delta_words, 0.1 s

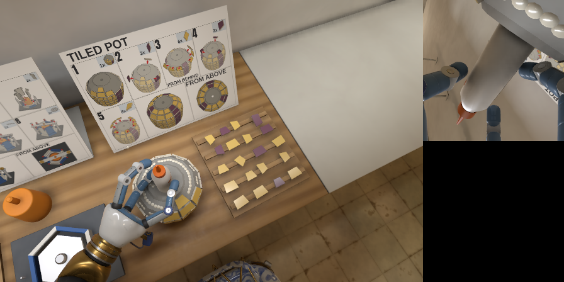R -87 513 145, 52 -2 85, -85 1 52, 64, tips 0 -41 147, 35 20 147, -34 20 147. Base. Camera 713, 5 91 40, 100 -5 0

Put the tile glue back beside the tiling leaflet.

R right 1 up 28 near 1 tipaway 0 open 1t500500500i501500500m500500500
